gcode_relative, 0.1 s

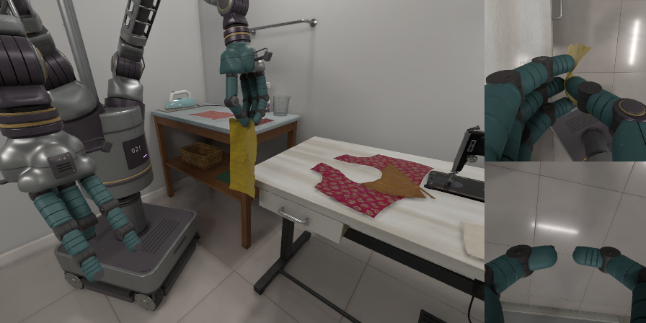R 477 -568 181, 0 -1 -100, 96 -28 0, 20, tips 0 -26 208, 37 164 206, 0 23 211, -37 164 206. L 758 -107 355, 15 -11 -98, -46 -89 3, 0, tips 0 15 232, 37 0 232, 0 -12 236, -37 1 232. Camera 942 -835 514, -25 88 -39, 96 27 -2

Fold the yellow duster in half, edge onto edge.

T1 G91 G1 X-0.1 Y-0.1 Z0.0 A0.0 B0.0 C0.0 S20.8
T2 G91 G1 X9.8 Y18.1 Z-1.6 A-1.4 B1.0 C-0.1 S0.0
